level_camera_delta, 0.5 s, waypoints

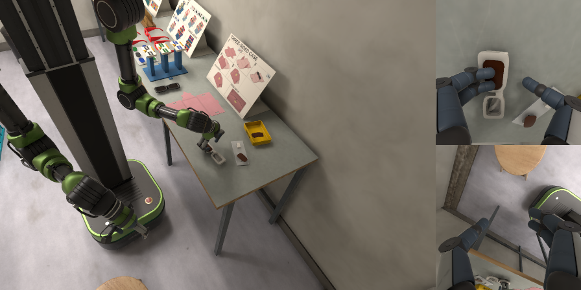R -215 851 323, 10 99 1, -94 10 32, 67, tips 0 -43 145, 12 42 146, -12 41 146. L 45 929 785, 7 99 9, 75 -11 65, 41, tips 0 30 130, 12 -28 130, -12 -28 130. Base. Camera 949, 6 76 65, 100 -8 0

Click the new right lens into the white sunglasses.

R499500499501500499501t500499500i500500500m500501500 L500523503500499500503t500500500i500498502m500498502 B500500499
